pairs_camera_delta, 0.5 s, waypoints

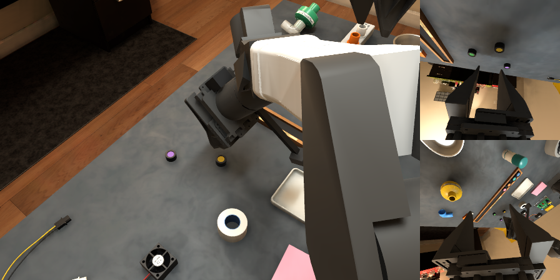R 286 -202 591, -23 83 51, 14 55 -82, 75. L 23 -6 605, -43 20 88, -64 62 -46, 41. Camera 531, -5 -63 -78

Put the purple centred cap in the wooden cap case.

L: position x=-96 y=+8 z=+13 rotation rx=+1.5 ry=+0.8 rz=+4.0
